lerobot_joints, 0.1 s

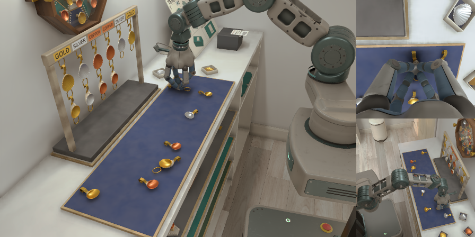R joints 82 -72 50 71 8 54 124, 577 -293 38, 7 -10 -99, -79 -61 1, 16, tips 0 -18 157, 18 0 157, 0 17 157, -18 0 157. Torso joints 512. Base. Camera 287 772 631, 22 -79 -57, -97 -26 -2
{"j1.pos": 82.3, "j2.pos": -71.6, "j3.pos": 50.3, "j4.pos": 70.5, "j5.pos": 8.5, "j6.pos": 54.0, "j7.pos": 124.3, "grip.pos": 10, "thumb_x.pos": 0.0, "thumb_y.pos": -17.6, "thumb_z.pos": 156.9, "index_x.pos": 18.0, "index_y.pos": 0.0, "index_z.pos": 156.9, "middle_x.pos": 0.0, "middle_y.pos": 17.4, "middle_z.pos": 157.0, "ring_x.pos": -18.4, "ring_y.pos": 0.0, "ring_z.pos": 157.4, "t1.pos": 511.8, "forward.pos": 0.0, "left.pos": 0.0, "turn_left.pos": 0.0}

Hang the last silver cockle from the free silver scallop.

{"j1.pos": 82.3, "j2.pos": -71.5, "j3.pos": 50.4, "j4.pos": 70.5, "j5.pos": 8.4, "j6.pos": 54.0, "j7.pos": 124.3, "grip.pos": 1, "thumb_x.pos": 0.0, "thumb_y.pos": -10.6, "thumb_z.pos": 153.9, "index_x.pos": 6.0, "index_y.pos": 0.0, "index_z.pos": 151.7, "middle_x.pos": 0.0, "middle_y.pos": 7.4, "middle_z.pos": 152.0, "ring_x.pos": -6.4, "ring_y.pos": 0.0, "ring_z.pos": 151.4, "t1.pos": 511.7, "forward.pos": 0.0, "left.pos": 0.0, "turn_left.pos": 0.0}
